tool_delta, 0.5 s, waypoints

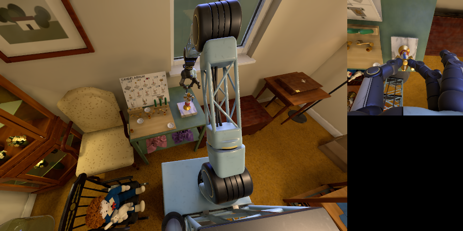R 116 695 792, 2 100 1, 96 -3 27, 9, tips 0 -18 175, 30 96 176, 0 15 177, -30 94 177. Base. Head -7 54. Camera 1741, 0 81 58, 100 0 0

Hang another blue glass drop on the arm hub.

R500500513500500500491t500515494i500500500m500476489r500501500 B500500500
